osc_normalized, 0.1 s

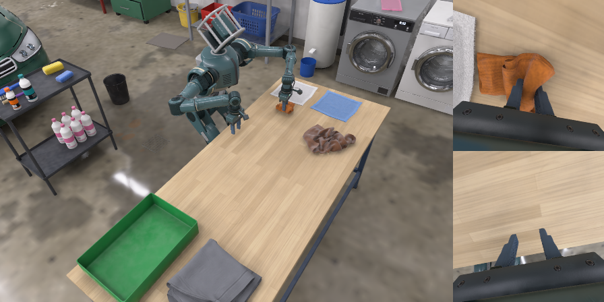R 387 -343 144, 1 0 -100, 0 -100 0, 42. L 450 120 27, 0 -2 -100, 12 -99 2, 22. Base. Camera 1217 -1493 1350, -45 57 -69, 81 58 -4

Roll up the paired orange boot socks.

[0.000, 0.000, 0.000, 0.000, 0.000, 0.000, 0.24, -0.001, 0.001, 0.009, -0.052, 0.000, -0.002, 0.62, 0.000, 0.000, 0.000]
